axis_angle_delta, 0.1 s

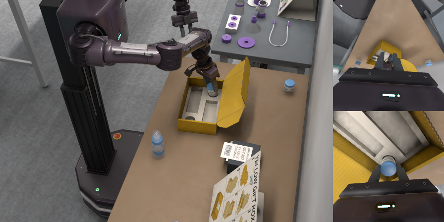R 491 86 72, 24 0 -97, -72 67 -18, 43. L 357 245 196, 24 -42 -88, 85 52 -2, 24. Base. Camera 662 -1289 1456, -18 64 -74, 98 21 -6

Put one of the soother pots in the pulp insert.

right position: -0.3 0.0 -0.1; rotation: -0.03 1.00 0.00 2.6; gripper: 3.6
left position: 0.0 0.0 0.0
base: 0.0 0.0 0.0
